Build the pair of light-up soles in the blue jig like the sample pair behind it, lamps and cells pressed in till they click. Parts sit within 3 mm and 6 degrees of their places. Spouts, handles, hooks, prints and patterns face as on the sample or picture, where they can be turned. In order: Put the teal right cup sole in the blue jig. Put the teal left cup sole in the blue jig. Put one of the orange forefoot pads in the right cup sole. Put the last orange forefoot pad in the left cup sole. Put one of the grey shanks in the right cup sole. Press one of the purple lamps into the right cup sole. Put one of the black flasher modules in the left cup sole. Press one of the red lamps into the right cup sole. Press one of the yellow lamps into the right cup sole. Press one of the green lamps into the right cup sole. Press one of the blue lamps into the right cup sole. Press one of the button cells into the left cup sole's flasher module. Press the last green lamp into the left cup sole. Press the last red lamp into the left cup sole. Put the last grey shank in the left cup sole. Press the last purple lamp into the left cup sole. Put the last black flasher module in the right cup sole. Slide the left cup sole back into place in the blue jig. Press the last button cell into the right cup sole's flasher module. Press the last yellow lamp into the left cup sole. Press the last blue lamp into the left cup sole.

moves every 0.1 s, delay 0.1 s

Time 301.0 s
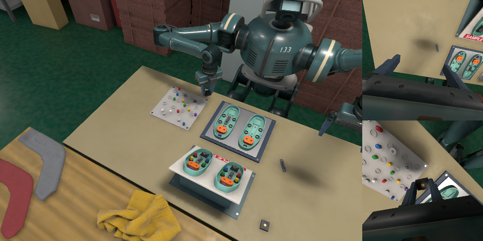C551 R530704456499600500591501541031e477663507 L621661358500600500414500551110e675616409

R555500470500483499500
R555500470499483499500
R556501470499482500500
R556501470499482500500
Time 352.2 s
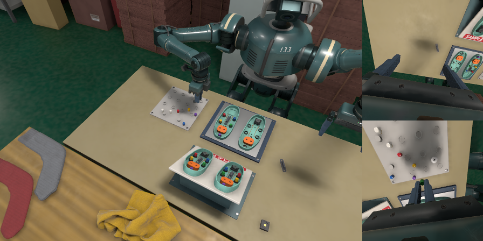C551 R519705445500600501549500587010e477662505 L621661358500600500414500551110e675616409

R555501463
R555500463
R555500463e536494447
R555502463499500500500e540494451
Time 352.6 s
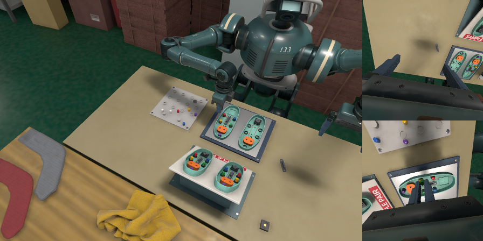C551 R542705430500600501549499587010e488661480 L621661358500600500414500551110e675616409

R553506464
R545512470
R535518477
R520520486
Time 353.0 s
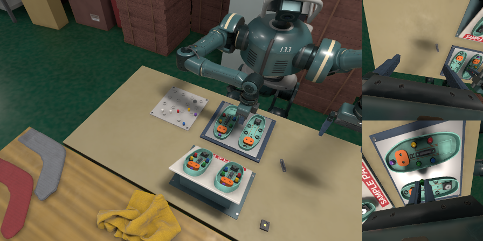C551 R563707416500600501549500587010e505660461 L621661358500600500414500551110e675616409

R508518494
R501512498
R499506500
R499502500
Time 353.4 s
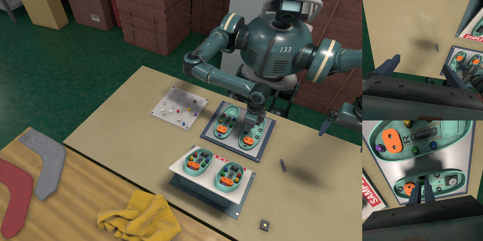C551 R569714412500600500549500587010e510664458 L621661358500600500414500551110e675616409

hold
hold
hold
R500503500
R500506500
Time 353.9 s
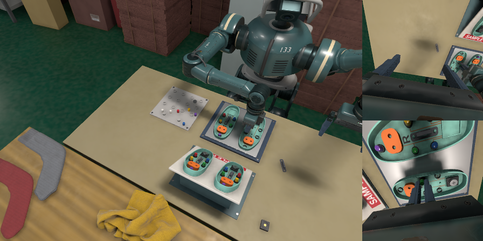C551 R569715412500600500549500587010e510664458 L621661358500600500414500551110e675616409

R500507500
R500506500
R499505500
hold
